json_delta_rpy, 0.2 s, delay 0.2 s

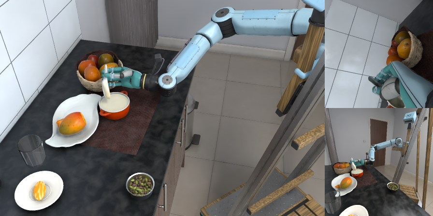R 626 608 162, 10 95 29, 97 -2 -25, 9, tips 15 32 125, 21 56 126, 4 56 125, -12 57 121, -28 51 109. Camera -404 992 953, 63 -39 -67, -53 -85 -1

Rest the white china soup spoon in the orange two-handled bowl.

{"arm": {"position": {"x": -8.7, "y": 7.0, "z": -1.3}, "rotation": {"roll": -4.9, "pitch": -3.8, "yaw": 5.1}, "grip": 0.00}}
